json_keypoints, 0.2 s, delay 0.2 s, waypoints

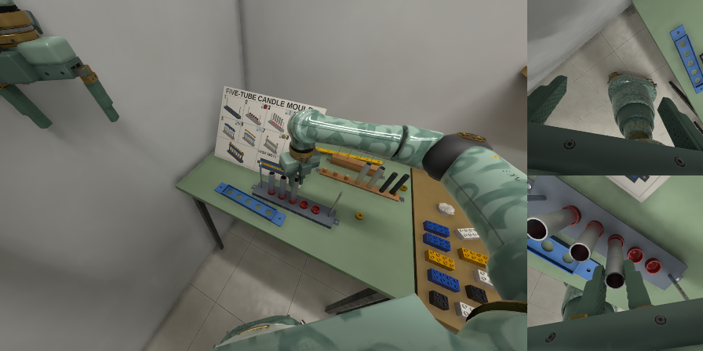R 487 -199 932, -1 -2 -100, 10 -99 2, 22. L 523 272 1201, 0 1 -100, 0 -100 -1, 110. Base. Camera 141 -17 1379, 66 -14 -74, -21 -98 0
{"right": {"points": [488.4, -196.9, 1052.1, 485.1, -178.2, 931.8, 489.4, -219.9, 932.5]}, "left": {"points": [523.0, 271.6, 1321.1, 523.1, 207.3, 1200.7, 522.9, 337.3, 1201.5]}, "base": [0.0, 0.0, 0.000]}

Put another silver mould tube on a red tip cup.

{"right": {"points": [488.7, -198.0, 1038.6, 485.0, -182.0, 918.5, 488.5, -215.7, 918.7]}, "left": {"points": [522.6, 272.4, 1321.5, 522.6, 207.4, 1201.5, 522.5, 337.4, 1201.5]}, "base": [-0.1, -0.1, 0.000]}
